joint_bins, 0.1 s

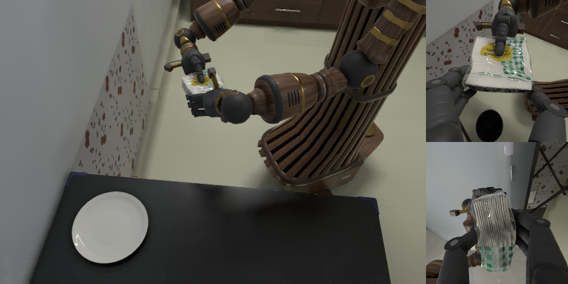R joints 19 0 45 95 -85 66, 534 -2 895, 11 99 4, -4 5 -100, 27, tips 0 -22 144, 23 21 147, 0 23 146, -23 22 146. L joints 15 1 80 51 -93 3, 536 66 900, 0 -76 -65, -100 0 0, 95, tips 0 60 144, 23 -52 146, 0 -53 146, -23 -46 147. Torso joints 881. Camera 808 750 1713, -22 -53 -82, -93 37 1

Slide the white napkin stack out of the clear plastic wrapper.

128 128 128 128 128 128 24 128 128 128 128 128 128 128 128 128 128 128 128 128 127 128 127 129 128 162 128 129 128 128 128 128 128 128 128 128 128 128 128
